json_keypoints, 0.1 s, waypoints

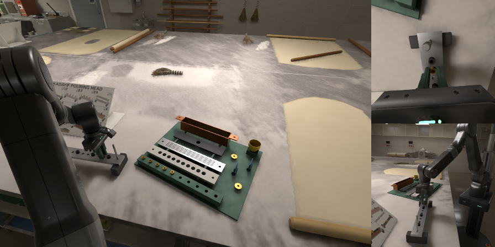R 541 -235 72, 0 0 -100, -52 86 0, 15. Base. Camera -110 -65 677, 53 -59 -61, -74 -67 0
{"arm": {"points": [540.3, -235.1, 192.1, 549.6, -249.9, 72.1, 531.6, -220.2, 72.1]}, "base": [0.0, 0.0, 0.000]}

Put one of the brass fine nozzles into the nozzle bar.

{"arm": {"points": [540.3, -234.1, 191.3, 552.4, -254.8, 71.3, 528.1, -213.8, 71.2]}, "base": [0.2, -0.6, 0.000]}
